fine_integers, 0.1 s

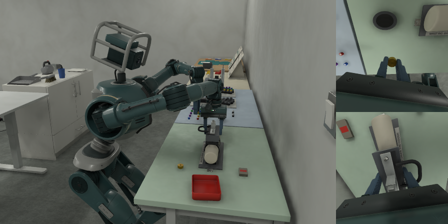R 448 11 114, 1 0 -100, -100 -3 -1, 55. L 339 259 127, 0 0 -100, -23 -97 0, 22. Base. Camera 537 -1246 598, -22 93 -30, 97 23 0
44813,1101,11445,-22559,21796,-187,5522,33930,25944,12660,-31204,3631,-64,2208,0,0,0

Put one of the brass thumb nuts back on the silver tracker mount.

44829,1103,11372,-22542,21777,-153,5034,33930,25955,16711,-31369,1700,-75,3,17,6,4
